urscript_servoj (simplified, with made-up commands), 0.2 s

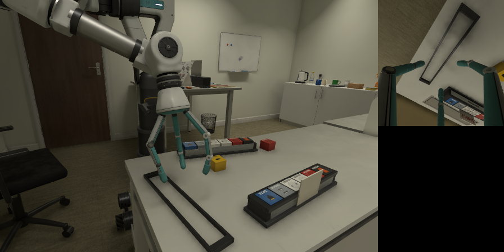R joints 80 36 -114 111 51 -60 -10, 573 -78 87, 29 7 -95, -17 98 2, 98, tips 0 -56 199, 48 27 200, -47 27 199. Torso joints 427. Camera 965 -264 337, -85 43 -29, 44 90 2
servoj([1.3955, 0.6276, -1.9952, 1.9354, 0.8832, -1.0510, -0.1708])
rq_move(112)
set_thumb([0.000, -0.056, 0.199])
set_index([0.048, 0.027, 0.200])
set_middle([-0.047, 0.027, 0.199])
set_torso([0.427])

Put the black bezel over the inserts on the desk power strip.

servoj([1.3944, 0.6211, -1.9892, 1.9142, 0.9079, -1.0494, -0.1742])
rq_move(113)
set_index([0.048, 0.028, 0.200])
set_middle([-0.048, 0.027, 0.199])
